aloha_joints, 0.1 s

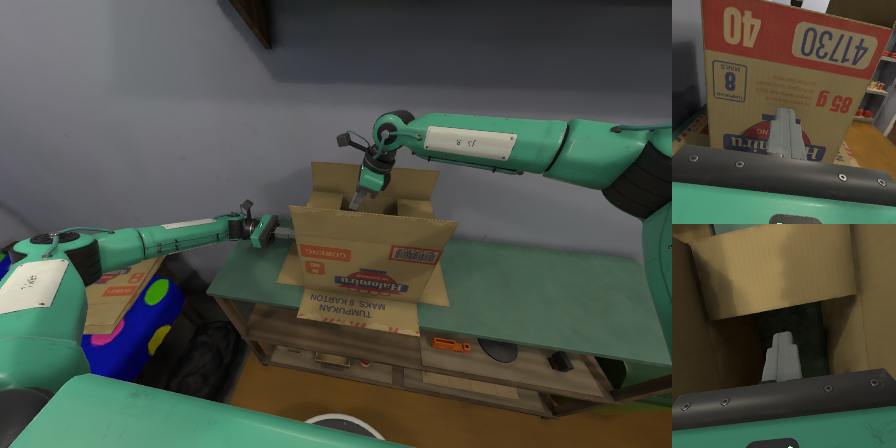R joints 105 18 -101 87 -67 67 -26, 611 45 1087, 0 34 -94, 100 0 0, 0. L joints 68 54 -97 77 5 67 -120, 610 228 945, 0 -100 1, -100 0 0, 0. Torso joints 653. Base. Camera 138 16 1450, 73 12 -68, 17 -99 0
[1.186, 0.939, -1.693, 1.348, 0.087, 1.174, -2.092, 0.00, 1.841, 0.322, -1.760, 1.522, -1.166, 1.169, -0.446, 0.00, 0.653, 0.000, 0.000, 0.000]

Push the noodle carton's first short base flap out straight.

[1.180, 0.929, -1.695, 1.335, 0.089, 1.176, -2.100, 0.00, 1.847, 0.300, -1.772, 1.515, -1.177, 1.177, -0.431, 0.00, 0.653, 0.000, 0.000, 0.000]
